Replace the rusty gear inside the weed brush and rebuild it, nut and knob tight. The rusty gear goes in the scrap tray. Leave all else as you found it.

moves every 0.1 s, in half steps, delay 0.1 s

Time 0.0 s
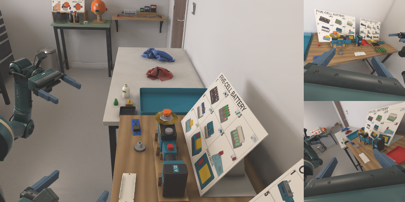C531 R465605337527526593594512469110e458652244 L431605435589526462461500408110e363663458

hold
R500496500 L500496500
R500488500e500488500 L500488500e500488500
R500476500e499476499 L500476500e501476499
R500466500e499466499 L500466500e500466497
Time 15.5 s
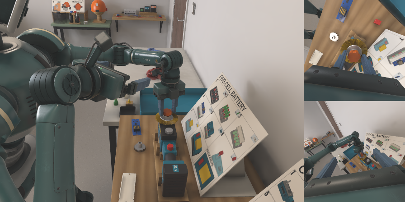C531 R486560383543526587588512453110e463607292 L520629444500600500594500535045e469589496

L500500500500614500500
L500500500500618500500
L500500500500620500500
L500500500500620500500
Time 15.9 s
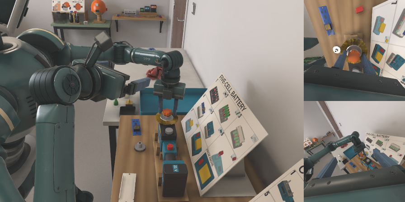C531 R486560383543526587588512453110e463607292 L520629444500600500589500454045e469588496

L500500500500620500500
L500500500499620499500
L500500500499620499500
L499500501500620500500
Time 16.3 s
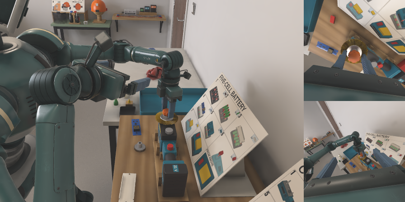C531 R486560383543526587588512453110e463607292 L520629444500600499520499402045e469586497

L500500500501620499500
L500500500501620499500
L500500500500620500500
L500500500500618500500
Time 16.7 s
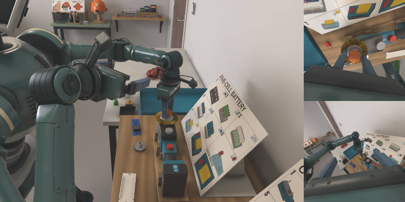C531 R486560383543526587588512453110e463607292 L520629443500600500436500423045e469585497

L500500500500618500500
L500500500500620500500
L500500500500620500500
L500500500500620500500
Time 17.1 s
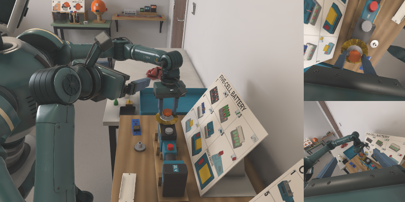C531 R486560383543526587588512453110e463607292 L520629444500600500400500501045e469583497

L500500500500620500500
L500500500500620500500
L500500500500620500500
L500500500500612500460
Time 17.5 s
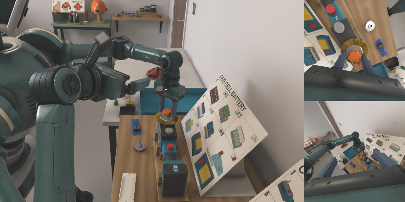C531 R486560383543526587588512453110e463607292 L520629444500600500438500579045e469582498

L500500500500570500460
L500500500500526500460
hold
L500500500500490500500
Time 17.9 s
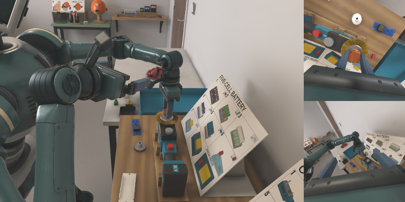C531 R486560383543526587588512453110e463607292 L520629444500600499477501597034e469582498

L500500500500450500500
L500500500500406500500
L500500500500384500500
L500500500500380500500
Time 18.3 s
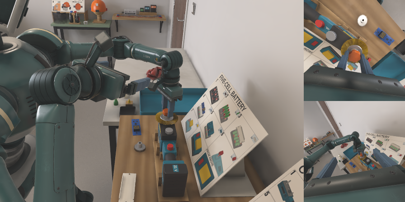C531 R486560383543526587588512453110e463607292 L520629444500600500435500576034e469583498

L500500500500380500500
L500500500499380501500e501500499
L500500500499380501500
L501500499500380500500
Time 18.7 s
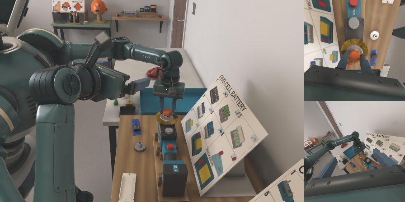C531 R486560383543526587588512453110e463607292 L520629444500600499400500497034e469583498

L501498499500380500500
L501498499500380500500
L501498499499380501500
L503498500499380501500
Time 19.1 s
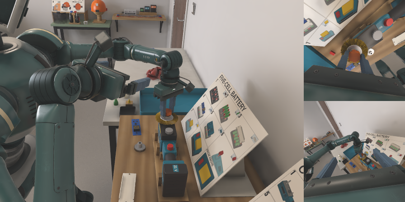C531 R486560383543526587588512453110e463607292 L520629444500600500439500420034e469585497

L503498500500380500500
L501500501499380499500
L501498501499380499500
L503498500499380499500
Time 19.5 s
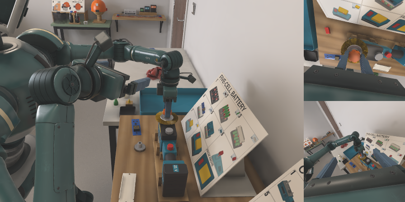C531 R486560383543526587588512453110e463607292 L520629443500600500523500403034e469586497

L503498500497380500500
L501498501497380500500
L501498501499380499500
L501498501500380500500
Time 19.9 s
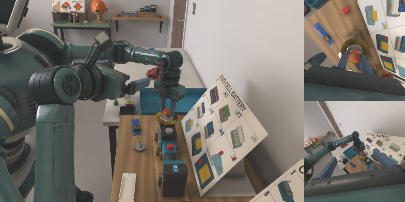C531 R486560383543526587588512453110e463607292 L520629443500600500590500457034e469588496

L501498501500380500500
L501498501500388500500
L501498501500428500500
hold
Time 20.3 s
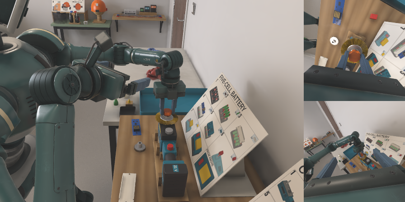C531 R486560383543526587588512453110e463607292 L520629443500600500593501537034e469590496

L501498501500496500500
hold
L501498501500500500510
hold
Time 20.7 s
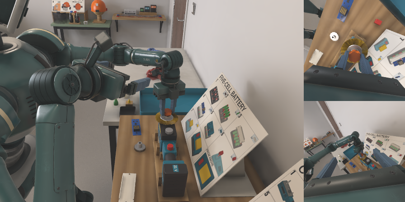C531 R486560383543526587588512453110e463607292 L520629443500600500591500542035e469590496

hold
hold
L500500500500510500500
L499500499500550500500
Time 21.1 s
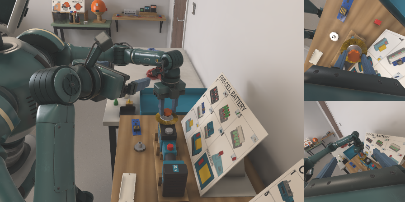C531 R486560383543526587588512453110e463607292 L520629444500600500592500540044e469589496

L499502499500594500500
L499500499500616500500
L500500500500620500500
L500500500500620500500
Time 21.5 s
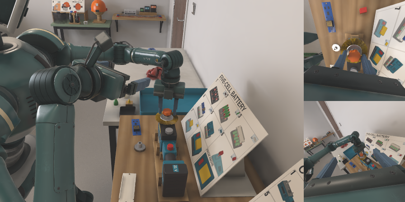C531 R486560383543526587588512453110e463607292 L520629443499600500593500464044e469588496

L500500500499620499500
L500500500499620499500
L500500500501618499500
L500500500501618499500
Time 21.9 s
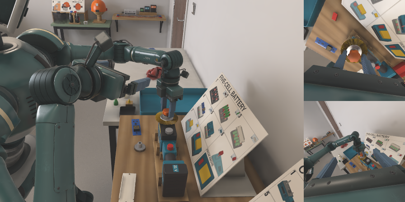C531 R486560383543526587588512453110e463607292 L520629443500600500531500405044e469586497

L500500500500620500500
L500500500500620500500
L500500500500620500500
L500500500500620500500
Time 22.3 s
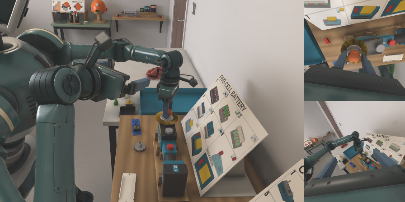C531 R486560383543526587588512453110e463607292 L520629443500600500445500416044e469585497

L501500501500620500500
L500500500500620500500
L500500500500620500500
L500500500500620500500
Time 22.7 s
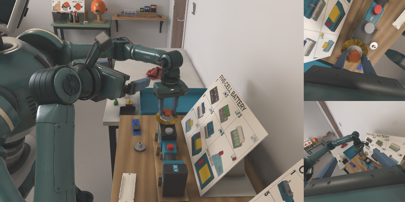C531 R486560383543526587588512453110e463607292 L520629443500600500400500491044e469584497

L500500500500618500500
L500500500500618500500
L500500500500620500500
L500500500500620500500
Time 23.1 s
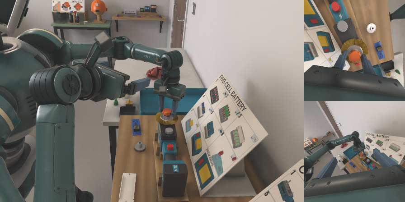C531 R486560383543526587588512453110e463607292 L520629443500600500430500571044e469583497

L500500500500612500460
L500500500500570500460
L500500500500526500462
hold
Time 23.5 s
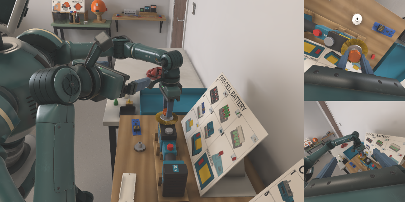C531 R486560383543526587588512453110e463607292 L520629444500600500476500597034e469582497

L500500500500492500500
L500500500500450500500
L500500500500406500500
L501500499500384500500
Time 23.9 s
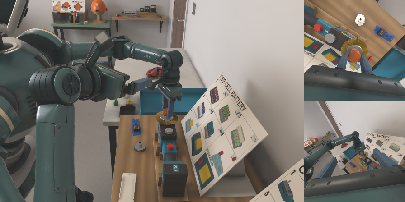C531 R486560383543526587588512453110e463607292 L520629444500600500444500583034e469582497

L500500497500380500500e500498500
L501500499500380500500
L501500499500380500500
L501500499500380500500
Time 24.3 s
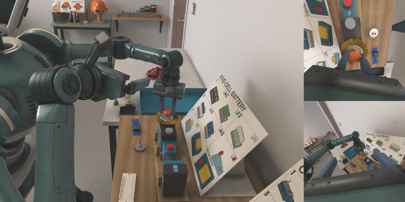C531 R486560383543526587588512453110e463607292 L520629444500600500400500508034e469583497

L501500499500380500500
L501500499500380500500
L501500499500380500500
L501500499500380500500
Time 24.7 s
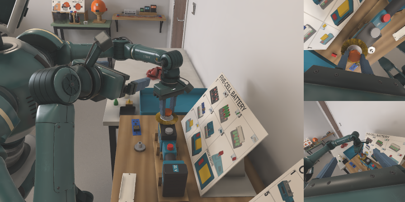C531 R486560383543526587588512453110e463607292 L520629444500600500431500428034e469584497

L501500499500380500500
L501500499500380500500
L501500499500380500500
L501500499499380499500
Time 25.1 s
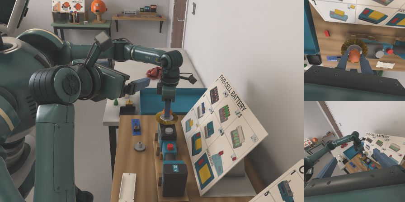C531 R486560383543526587588512453110e463607292 L520629443500600500513500401034e469585497

L501500499499380499500
L501500499500380500500
L501500499500380500500
L501498499499380499500
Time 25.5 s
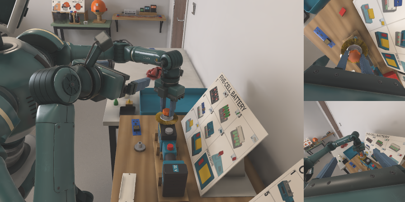C531 R486560383543526587588512453110e463607292 L520629443500600500585500448034e469587496

L501498499499380499500
L501498499500380500500
L501498499499388499500
L501498499499430499500
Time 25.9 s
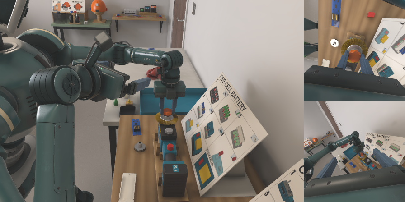C531 R486560383543526587588512453110e463607292 L520629443500600500595500531034e469589496

hold
L501500499500496500500
hold
hold
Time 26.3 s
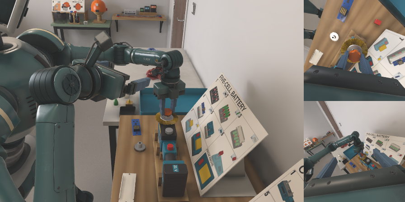C531 R486560383543526587588512453110e463607292 L520629443500600500591500542034e469589496

L500500500499500499510
hold
hold
hold
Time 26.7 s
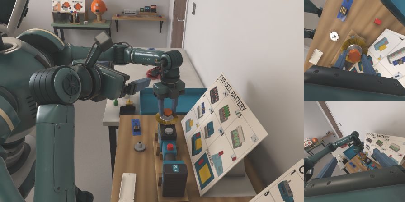C531 R486560383543526587588512453110e463607292 L520629443500600499591500542044e469589496

L500500500501508501500
L500500500501550501500
L500500500500594500500
L500500500500616500500
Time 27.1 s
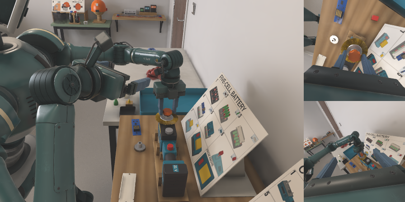C531 R486560383543526587588512453110e463607292 L520629443500600500600500508044e469588496

L500500500500620500500
L500500500500620500500
L500500500499620499500
L500500500499620499500
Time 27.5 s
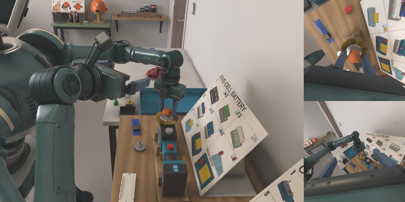C531 R486560383543526587588512453110e463607292 L520629443500600499569500427044e469587496

L500500500501620499500
L500500500501620499500
L500500500500620500500
L501500501500618500500
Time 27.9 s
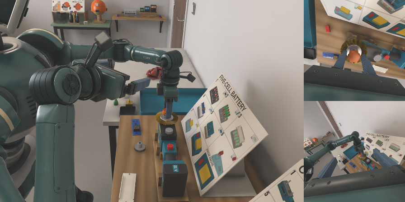C531 R486560383543526587588512453110e463607292 L520629443500600500486500401044e469585497

L501500501500618500500
L500500500500620500500
L500500500500620500500
L499500501500620500500
